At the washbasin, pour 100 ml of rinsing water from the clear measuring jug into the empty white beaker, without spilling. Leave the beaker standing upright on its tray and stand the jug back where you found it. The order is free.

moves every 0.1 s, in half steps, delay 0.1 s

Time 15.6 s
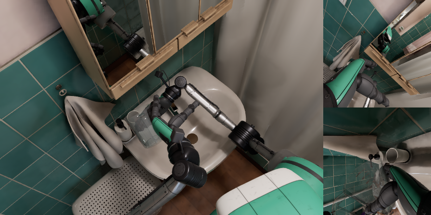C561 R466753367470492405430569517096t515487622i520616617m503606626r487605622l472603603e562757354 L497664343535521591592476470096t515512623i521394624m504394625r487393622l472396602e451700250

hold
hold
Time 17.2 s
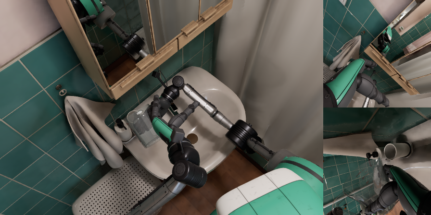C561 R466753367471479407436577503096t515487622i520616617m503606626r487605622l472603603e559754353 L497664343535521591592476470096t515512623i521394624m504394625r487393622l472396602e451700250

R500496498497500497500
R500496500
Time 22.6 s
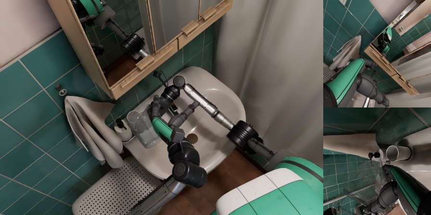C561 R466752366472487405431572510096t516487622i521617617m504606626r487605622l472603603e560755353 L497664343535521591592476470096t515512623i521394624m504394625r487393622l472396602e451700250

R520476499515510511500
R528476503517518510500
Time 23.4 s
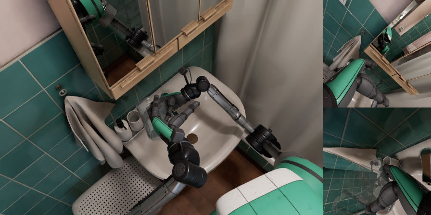C561 R478744372444506418433554550096t516487622i521616616m504606626r488606622l472603603e581768354 L497664343535521591592476470096t515512623i521394624m504394625r487393622l472396602e451700250

R545482532517534504500
R543484532515534502500
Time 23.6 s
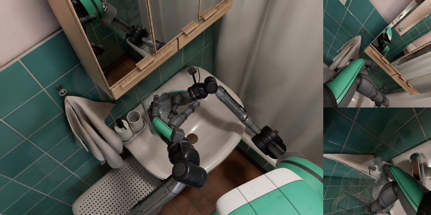C561 R483742376434511426439549562096t516487622i521616616m504606626r488606622l472603603e587770354 L497664343535521591592476470096t515512623i521394624m504394625r487393622l472396602e451700250

R542486535515534502500
R542490537516536500500
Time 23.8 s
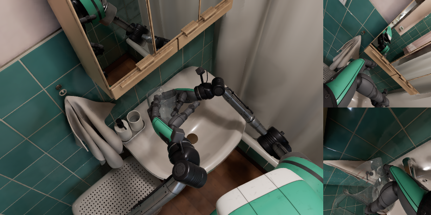C561 R487741380425514436447545572096t516487622i521616616m504606626r488606622l472603603e593772353 L497664343535521591592476470096t515512623i521394624m504394625r487393622l472396602e451700250

R542490535516536498500
R540490535514534499500
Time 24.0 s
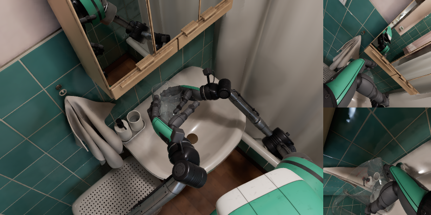C561 R491740384417519447457540581096t516487622i521616616m504606626r488606622l472603603e598772352 L497664343535521591592476470096t515512623i521394624m504394625r487393622l472396602e451700250

R538492536514534499500
R538494536514536497500
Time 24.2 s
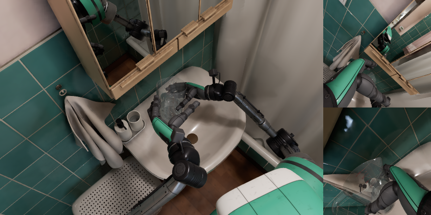C561 R495740389411522459468536588096t516487622i521616616m504606626r488606622l472603603e602773352 L497664343535521591592476470096t515512623i521394624m504394625r487393622l472396602e451700250

R538496536514538497500
R536496536511538495500
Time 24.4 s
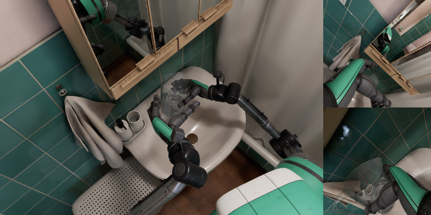C561 R498740393407525472481532593096t516487622i521616616m504606626r488606623l472603603e606773351 L497664343535521591592476470096t515512623i521394624m504394625r487393622l472396602e451700250

R534496535511536493500
R532498535511536493500
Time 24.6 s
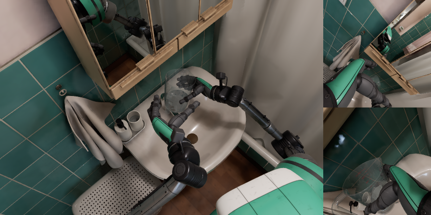C561 R502739397405527486494528596096t516487622i521616616m504606626r488606623l472603603e608774350 L497664343535521591592476470096t515512623i521394624m504394625r487393622l472396602e451700250

R530500536511536493500
R529502534511538493500
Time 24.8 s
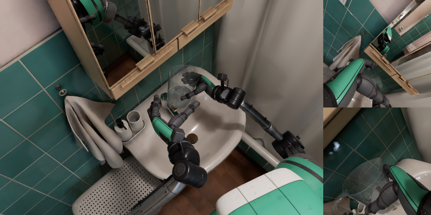C561 R505740402405530500507524597096t516487622i521616616m504606626r488606623l472603603e608774349 L497664343535521591592476470096t515512623i521394624m504394625r487393622l472396602e451700250

R527504534508538492500
R525504535508538492500
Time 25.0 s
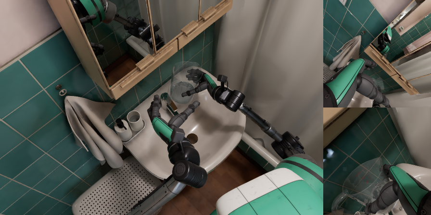C561 R508740406406532514521519596096t516487622i521616616m504606626r488606623l472603603e608775349 L497664343535521591592476470096t515512623i521394624m504394625r487393622l472396602e451700250

R523504535506538490500
R523506535506538490500
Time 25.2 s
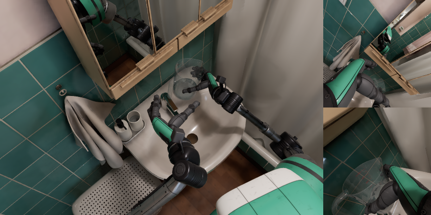C561 R511741410410535527534516593096t516487622i521616617m504606626r488606623l472603603e606775349 L497664343535521591592476470096t515512623i521394624m504394625r487393622l472396602e451700250

R523508533506538490500
R521510534506538490500
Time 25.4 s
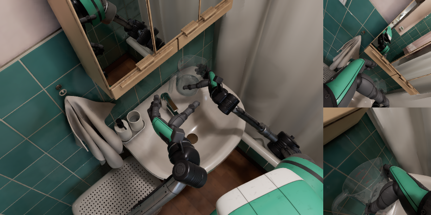C561 R514742415416537540547512587096t516487622i521616617m504606626r488606623l472603603e604775349 L497664343535521591592476470096t515512623i521394624m504394625r487393622l472396602e451700250

R519508534504538491500
R517510535501538489500
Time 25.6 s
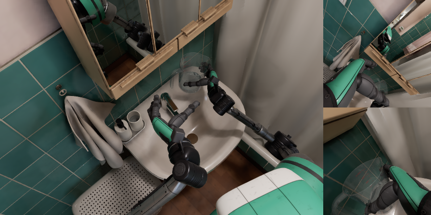C561 R516743419424539552559509580096t516487622i521616617m504606626r488606623l472603603e601775350 L497664343535521591592476470096t515512623i521394624m504394625r487393622l472396602e451700250

R517512533501538489500e466488511
R514516531502538491500e466486511
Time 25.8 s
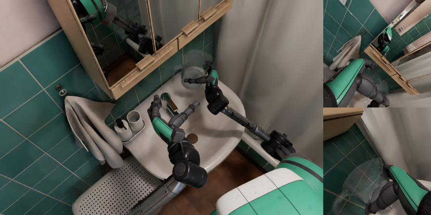C561 R518744423433542562570506572096t516487622i521616617m504606626r488606623l472603603e597774351 L497664343535521591592476470096t515512623i521394624m504394625r487393622l472396602e451700250

R515516533500538492500
R513518534498538492500
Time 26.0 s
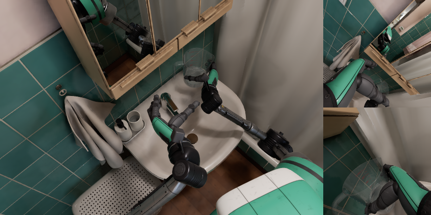C561 R520746427444543571579503561096t516487622i521616617m504606626r488606623l472603603e594773352 L497664343535521591592476470096t515512623i521394624m504394625r487393622l472396602e451700250

R511518534499540494500
R510520532497540497500
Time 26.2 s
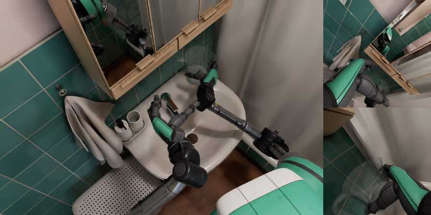C561 R522748431455545577587501550096t516487622i521616617m504606626r488606623l472603603e589772353 L497664343535521591592476470096t515512623i521394624m504394625r487393622l472396602e451700250

R508522531498538499500
R508524531498538499500
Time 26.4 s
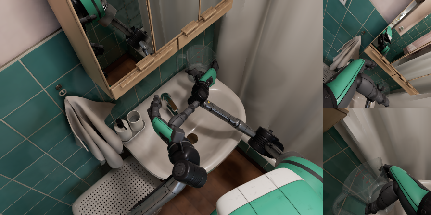C561 R524751435468546583593500537096t516487622i521616617m504606626r488606623l472603603e583770353 L497664343535521591592476470096t515512623i521394624m504394625r487393622l472396602e451700250

R506528532498540500500
R506530532496540501500
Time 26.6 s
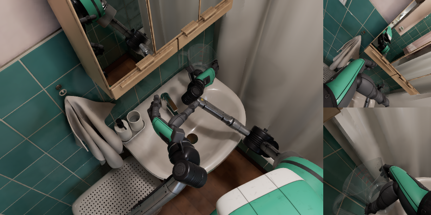C561 R525754438480547586597500523096t516487622i521616617m504606626r488606623l472603603e578768353 L497664343535521591592476470096t515512623i521394624m504394625r487393622l472396602e451700250

R503536530496538501500
R501540529496538501500
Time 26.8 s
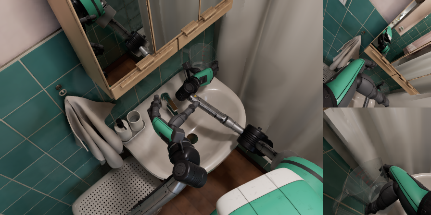C561 R526758442492548587600500509096t516487622i521616617m504606626r488606623l472603603e571764353 L497664343535521591592476470096t515512623i521394624m504394625r487393622l472396602e451700250

R498546525496534501500
R497548521496526501500
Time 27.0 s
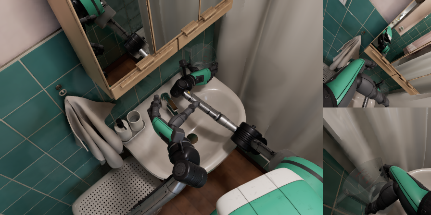C561 R526762445504549587600500495096t516487622i521616617m504606626r488606623l472603603e564759353 L497664343535521591592476470096t515512623i521394624m504394625r487393622l472396602e451700250

R497548513498514500500
R498542507
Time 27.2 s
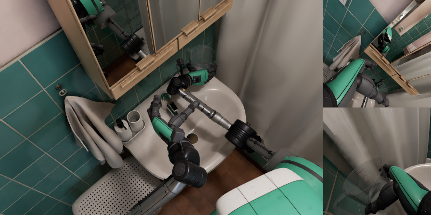C561 R526768447512550586599500487096t516487622i521616617m504606626r488606623l472603603e558753353 L497664343535521591592476470096t515512623i521394624m504394625r487393622l472396602e451700250

R499526502
hold
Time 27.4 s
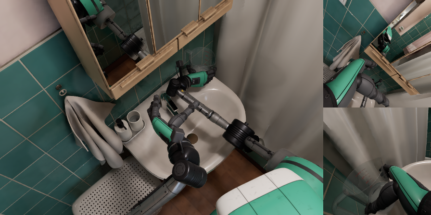C561 R526772448512550586599500486096t516487622i521616617m504606626r488606623l472603603e556750353 L497664343535521591592476470096t515512623i521394624m504394625r487393622l472396602e451700250

hold
hold
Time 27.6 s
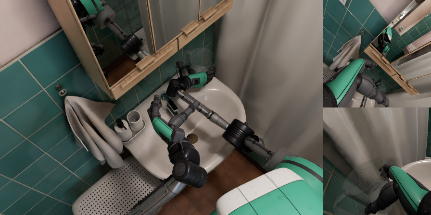C561 R526773448512550586599500486096t516487622i521616617m504606626r488606623l472603603e555750353 L497664343535521591592476470096t515512623i521394624m504394625r487393622l472396602e451700250

hold
hold
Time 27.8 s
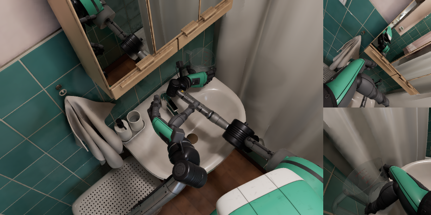C561 R526773448512550586599500486096t516487622i521616617m504606626r488606623l472603603e555750353 L497664343535521591592476470096t515512623i521394624m504394625r487393622l472396602e451700250

Rr500489502
R502496500
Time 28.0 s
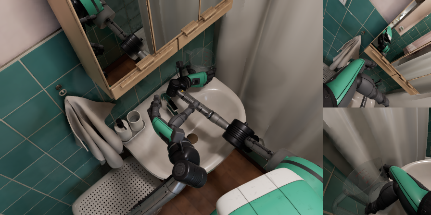C561 R526773448512550586599500486096t516487622i521616617m504606626r488606623l472603603e555750353 L497664343535521591592476470096t515512623i521394624m504394625r487393622l472396602e451700250

hold
hold
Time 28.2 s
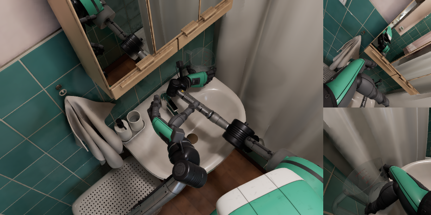C561 R526772448512550586599500486096t516487622i521616617m504606626r487605622l472603603e555750353 L497664343535521591592476470096t515512623i521394624m504394625r487393622l472396602e451700250

hold
R501506496
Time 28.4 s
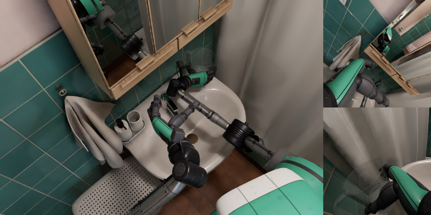C561 R526772448512550586599500486096t516487622i521616617m504606626r487605622l472603603e555750353 L497664343535521591592476470096t515512623i521394624m504394625r487393622l472396602e451700250

R504516493
R504520493
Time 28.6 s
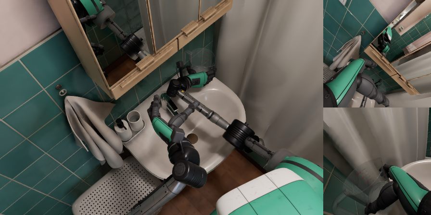C561 R526774448512550586599500486096t516487622i521616617m504606626r487605622l472603603e556751353 L497664343535521591592476470096t515512623i521394624m504394625r487393622l472396602e451700250

R505516495
R501510498
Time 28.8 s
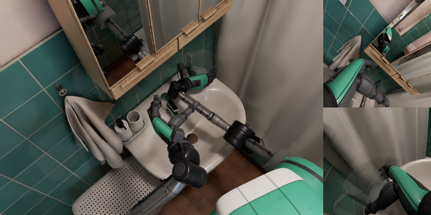C561 R527776447512550586599500486096t516487622i521616617m504606626r487605622l472603603e556752352 L497664343535521591592476470096t515512623i521394624m504394625r487393622l472396602e451700250

R501506498
hold
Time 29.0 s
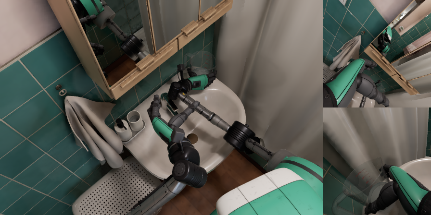C561 R527777447512550586599500486096t516487622i521616617m504606626r487605622l472603603e557753352 L497664343535521591592476470096t515512623i521394624m504394625r487393622l472396602e451700250

hold
hold
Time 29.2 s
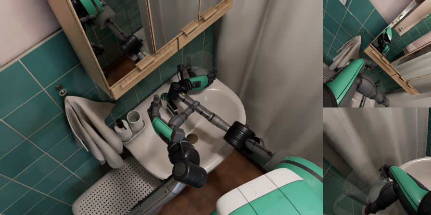C561 R527777447512550586599500486096t516487622i521616616m504606626r487605622l472603603e557753352 L497664343535521591592476470096t515512623i521394624m504394625r487393622l472396602e451700250

R500500500t498510502i500497502m500487501r501495501
Rt499500500i500500501m500500501r500500501
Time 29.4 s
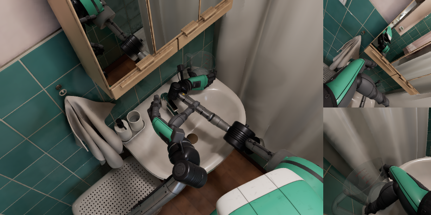C561 R527777447512550586599500486096t516487622i521616616m504606626r487605622l472603603e557753352 L497664343535521591592476470096t515512623i521394624m504394625r487393622l472396602e451700250

Rt500499500i500501500m500501500r500501500l500501499
Rt500499500i500500499m500501499r500501499l500502499
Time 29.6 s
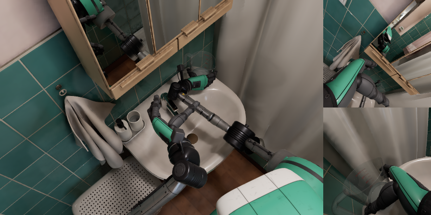C561 R527777447512550586599500486096t515485622i521618616m504608626r487607622l472603603e556753352 L497664342535521591592476470096t515512623i521394624m504394625r487393622l472396602e451700250

Rt501500500i500501498m500501498r500502498l500503498
Rt501500500i500502497m500502498r500503498l500503498
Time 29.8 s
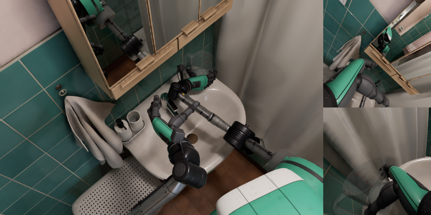C561 R527777447512550586599500486096t515482621i520618615m504609625r487608622l472605602e556753352 L497664342535521591592476470096t515512623i521394624m504394625r487393622l472396602e451700250

Rt501495497i501509493m500508494r500509495l501505496
Rt501486491i501510493m500515488r500513492l500512491
